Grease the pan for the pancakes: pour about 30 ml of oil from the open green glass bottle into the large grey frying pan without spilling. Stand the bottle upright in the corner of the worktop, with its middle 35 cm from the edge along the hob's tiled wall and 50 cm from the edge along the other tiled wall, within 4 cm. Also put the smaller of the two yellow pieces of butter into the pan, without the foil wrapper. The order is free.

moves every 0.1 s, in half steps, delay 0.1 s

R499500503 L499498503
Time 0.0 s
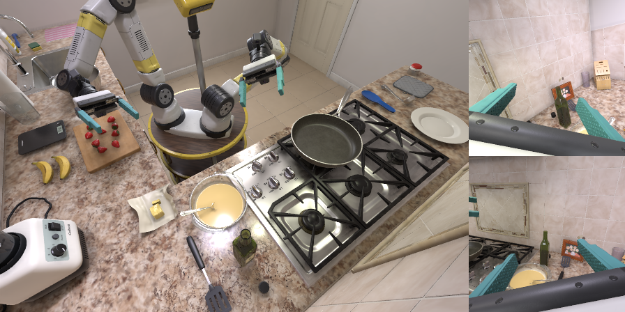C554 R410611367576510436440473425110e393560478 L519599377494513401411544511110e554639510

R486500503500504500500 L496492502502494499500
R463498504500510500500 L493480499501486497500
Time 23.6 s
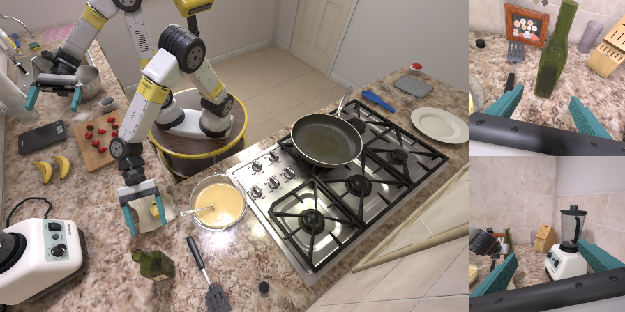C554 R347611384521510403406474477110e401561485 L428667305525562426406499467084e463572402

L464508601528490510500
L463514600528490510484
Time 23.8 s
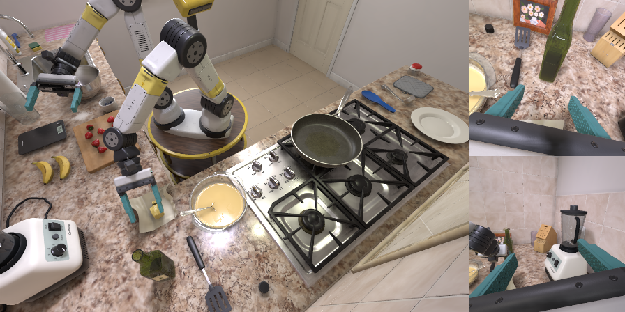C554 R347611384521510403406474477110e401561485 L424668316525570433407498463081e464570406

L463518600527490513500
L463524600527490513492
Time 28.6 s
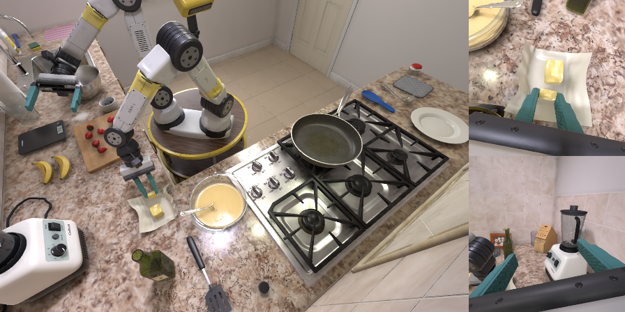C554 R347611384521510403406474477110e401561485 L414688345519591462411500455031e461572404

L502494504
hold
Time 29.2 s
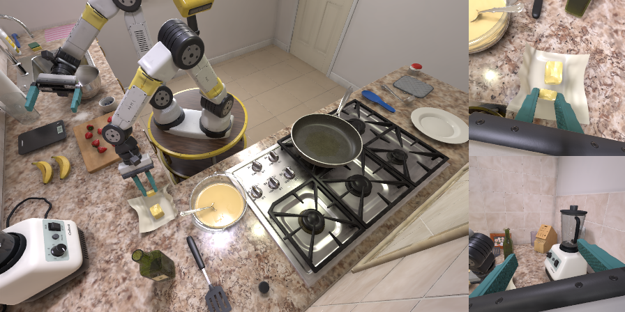C554 R347611384521510403406474477110e401561485 L415686345519591462411500455031e462571406

L562448494500490500500
L579438491500488500500
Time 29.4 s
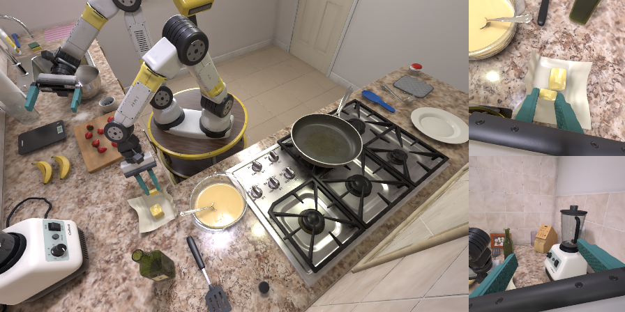C554 R347611384521510403406474477110e401561485 L420681344520591463412500452031e465569408

L588436491500486500500
L593442491500486500500
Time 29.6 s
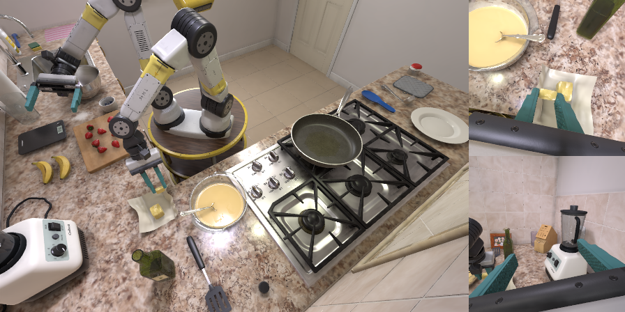C554 R347611384521510403406474477110e401561485 L429674343522591464414500448031e471566413

L599452490500486500500
L603464490500484500500
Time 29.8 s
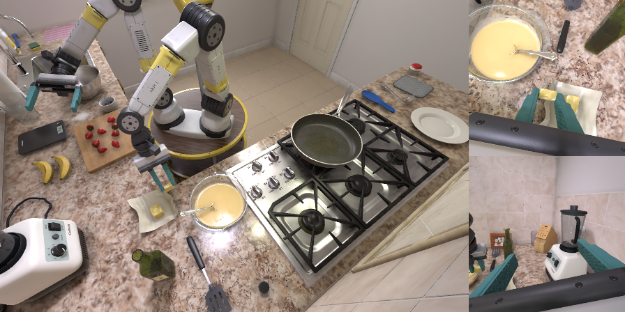C554 R347611384521510403406474477110e401561485 L439668342523591465417500444031e477564418

L606476491500484500500
L606486491501484497500
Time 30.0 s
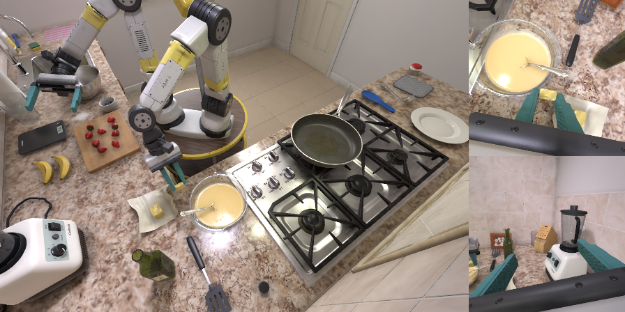C554 R347611384521510403406474477110e401561485 L451665341525591467421499439031e482562423

L609492491501482497500
L609494491500482500500
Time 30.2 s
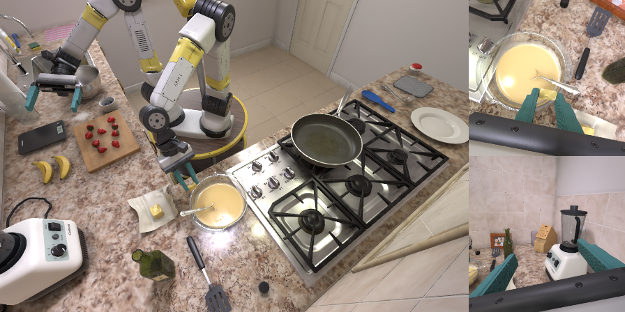C554 R347611384521510403406474477110e401561485 L462664339528591469425500434031e485562426

L610496493500482500500
L609496496499482498500
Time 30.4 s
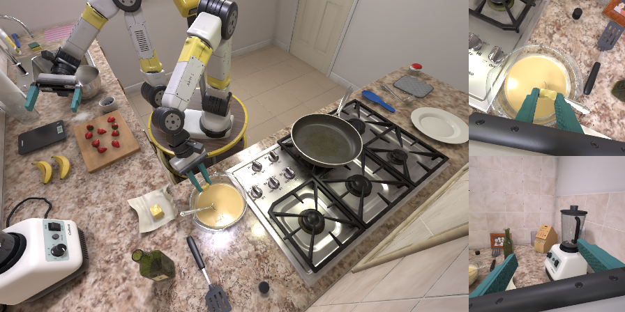C554 R347611384521510403406474477110e401561485 L474663338530591471430500429031e488561429

L608496499499482498500
L608494503500482500500
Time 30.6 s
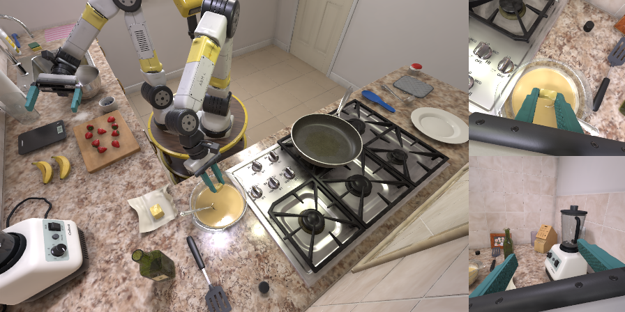C554 R347611384521510403406474477110e401561485 L486663338532591473435500424031e490561430

L608496510500482500500
L607498517499482498500
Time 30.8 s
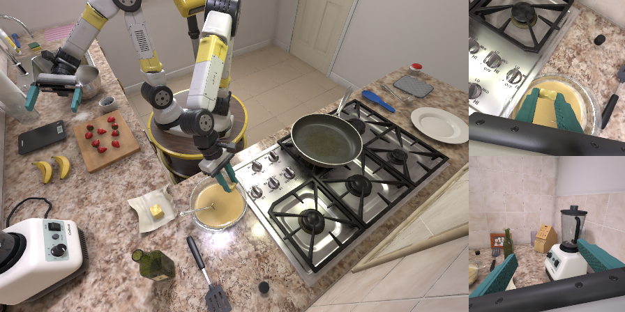C554 R347611384521510403406474477110e401561485 L498662338533591475440500420031e492561432

L607498526499480498500
L605498534499480498500
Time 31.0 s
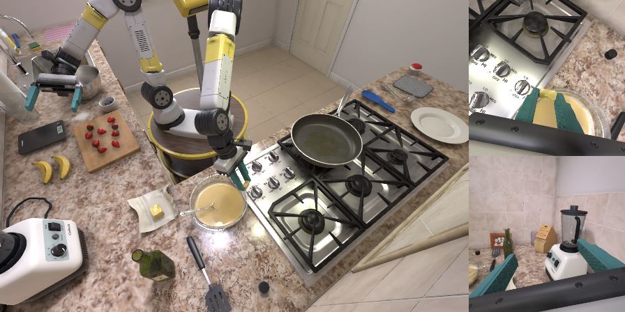C554 R347611384521510403406474477110e401561485 L510663340535591478446500416031e493561433

L601498541499480498500
L598498547500480500500
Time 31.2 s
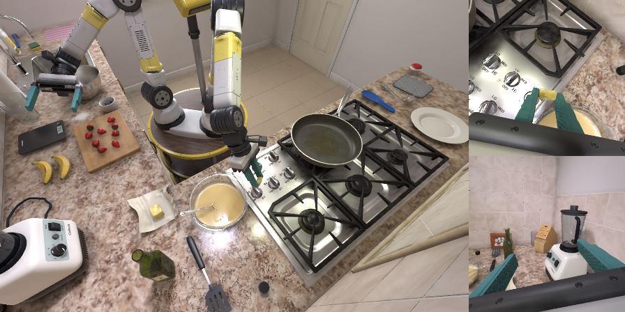C554 R347611384521510403406474477110e401561485 L522663344537591480453500412031e495561436

L596500555500480500500
L592502562500480500500
